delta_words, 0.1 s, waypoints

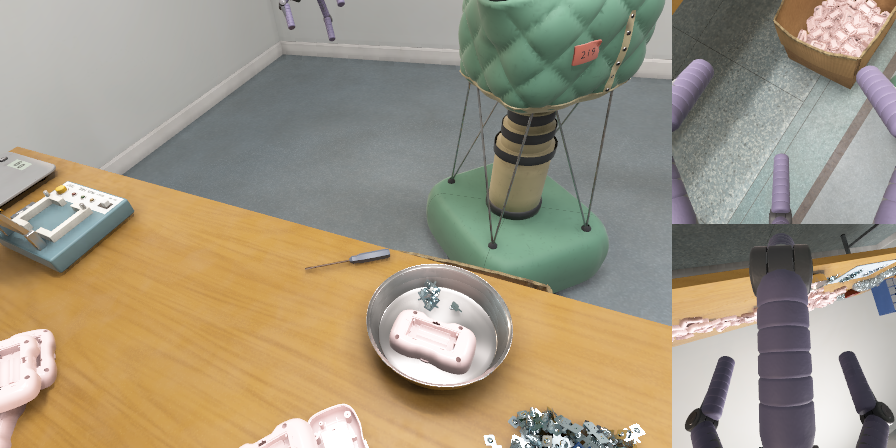R -61 248 817, 14 63 -76, 95 13 29, 102. L 694 274 496, -73 62 -29, -45 -13 88, 102. Camera 1171, -10 68 73, 99 14 0

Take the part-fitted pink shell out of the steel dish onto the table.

R down 34 tipaway 0 open 1 L down 34 tipaway 0
